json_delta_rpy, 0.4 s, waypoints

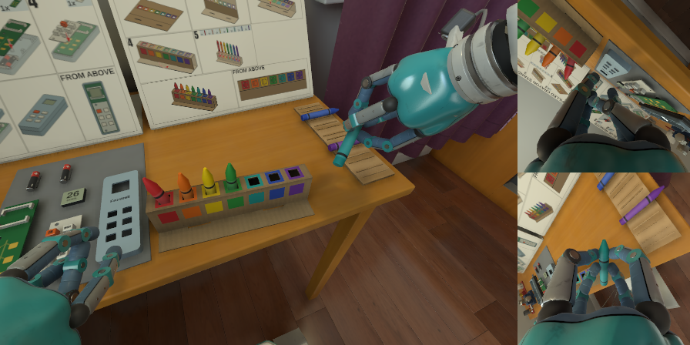R 355 -253 128, 61 14 -78, -78 -3 -62, 18, tips 0 -15 123, 17 0 123, 0 16 123, -15 0 123. L 303 108 74, 81 -20 -56, -54 13 -83, 0, tips 0 -22 111, 18 0 130, 0 -25 130, -17 0 131. Base. Head -20 47. Camera 151 -27 315, 64 -23 -73, -34 -94 0

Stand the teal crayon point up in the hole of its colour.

{"right": {"position": {"x": 2.2, "y": 58.0, "z": 18.7}, "rotation": {"roll": -13.3, "pitch": -20.6, "yaw": 26.2}, "grip": 0.02, "thumb": {"thumb_x": 0.0, "thumb_y": 10.1, "thumb_z": -4.7}, "index": {"index_x": -14.9, "index_y": 0.0, "index_z": -7.0}, "middle": {"middle_x": 1.0, "middle_y": -14.1, "middle_z": -6.4}, "ring": {"ring_x": 12.3, "ring_y": 0.0, "ring_z": -6.3}}, "left": {"position": {"x": 0.3, "y": -0.9, "z": 0.1}, "rotation": {"roll": 0.0, "pitch": -0.1, "yaw": 0.1}, "thumb": {"thumb_x": 0.0, "thumb_y": -2.1, "thumb_z": -2.0}, "index": {"index_x": 0.5, "index_y": 0.0, "index_z": 0.3}, "middle": {"middle_x": 0.0, "middle_y": 4.2, "middle_z": -0.2}, "ring": {"ring_x": 0.1, "ring_y": 0.0, "ring_z": 0.0}}, "base": {"forward": 0.3, "left": 0.0, "turn_left": 0.0}}
